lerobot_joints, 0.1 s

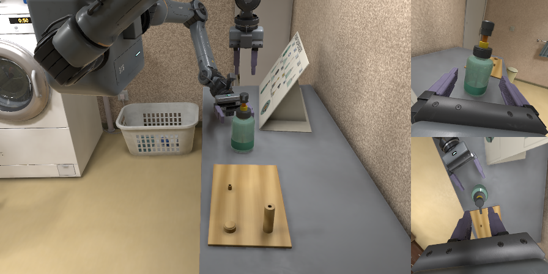R joints 128 -3 -107 92 -69 37 -88, 415 77 1074, 0 0 -100, 100 8 0, 38. L joints 65 69 -123 117 30 24 -126, 389 135 886, 39 -92 -7, -92 -39 0, 94. Torso joints 604. Base. Camera 486 -965 1454, -16 85 -51, 98 17 -2
{"right_j1.pos": 128.2, "right_j2.pos": -2.8, "right_j3.pos": -107.3, "right_j4.pos": 92.3, "right_j5.pos": -68.8, "right_j6.pos": 37.4, "right_j7.pos": -88.0, "right_grip.pos": 41, "left_j1.pos": 65.0, "left_j2.pos": 69.4, "left_j3.pos": -123.5, "left_j4.pos": 117.3, "left_j5.pos": 30.3, "left_j6.pos": 24.3, "left_j7.pos": -126.4, "left_grip.pos": 100, "t1.pos": 603.8, "forward.pos": 0.0, "left.pos": 0.0, "turn_left.pos": 0.0}

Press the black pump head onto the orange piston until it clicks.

{"right_j1.pos": 129.8, "right_j2.pos": -2.9, "right_j3.pos": -107.2, "right_j4.pos": 91.6, "right_j5.pos": -69.2, "right_j6.pos": 39.3, "right_j7.pos": -88.7, "right_grip.pos": 41, "left_j1.pos": 63.4, "left_j2.pos": 71.9, "left_j3.pos": -121.7, "left_j4.pos": 117.5, "left_j5.pos": 29.1, "left_j6.pos": 26.5, "left_j7.pos": -126.9, "left_grip.pos": 100, "t1.pos": 604.2, "forward.pos": 0.0, "left.pos": 0.0, "turn_left.pos": 0.0}
